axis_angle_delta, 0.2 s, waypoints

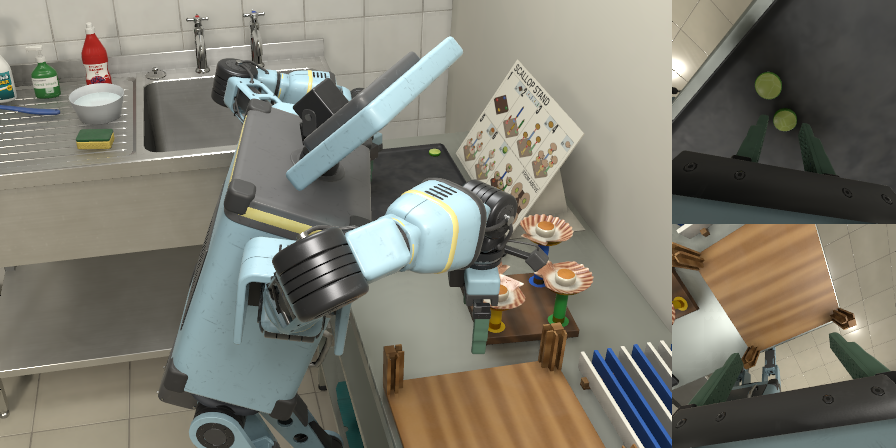R 333 -275 1190, 0 0 -100, 0 -100 0, 110. L 157 584 936, 1 -1 -100, 68 73 0, 40. Base. Camera 154 -1362 2092, -3 83 -55, 100 2 -1

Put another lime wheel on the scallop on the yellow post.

right position: 0.0 0.0 0.0
left position: 0.0 0.1 -0.6
base: 0.0 0.0 0.0
